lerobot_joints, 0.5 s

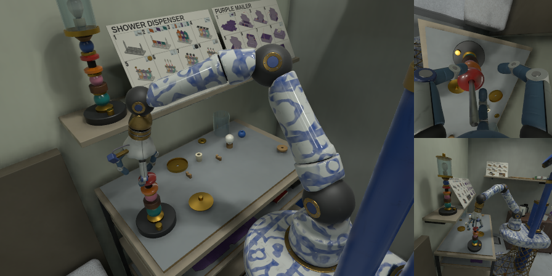R joints 13 33 59 93 -33 59 71, 514 258 222, 17 13 -98, 94 -31 12, 60, tips 0 -39 141, 33 19 140, -33 19 140. Torso joints 550. Base. Camera -98 485 734, 65 -54 -54, -66 -75 -5
{"j1.pos": 12.6, "j2.pos": 33.1, "j3.pos": 58.7, "j4.pos": 92.7, "j5.pos": -32.8, "j6.pos": 59.1, "j7.pos": 70.5, "grip.pos": 42, "thumb_x.pos": 0.0, "thumb_y.pos": -38.6, "thumb_z.pos": 140.5, "index_x.pos": 32.9, "index_y.pos": 18.7, "index_z.pos": 140.5, "middle_x.pos": -32.7, "middle_y.pos": 18.8, "middle_z.pos": 140.3, "t1.pos": 550.5, "forward.pos": 0.0, "left.pos": 0.0, "turn_left.pos": 0.0}

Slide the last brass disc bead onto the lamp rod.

{"j1.pos": 3.2, "j2.pos": 38.3, "j3.pos": 54.0, "j4.pos": 77.7, "j5.pos": -35.0, "j6.pos": 67.3, "j7.pos": 72.4, "grip.pos": 34, "thumb_x.pos": 0.0, "thumb_y.pos": -33.8, "thumb_z.pos": 137.7, "index_x.pos": 26.5, "index_y.pos": 15.1, "index_z.pos": 134.5, "middle_x.pos": -26.4, "middle_y.pos": 15.3, "middle_z.pos": 134.6, "t1.pos": 550.4, "forward.pos": 0.1, "left.pos": 0.0, "turn_left.pos": 0.0}
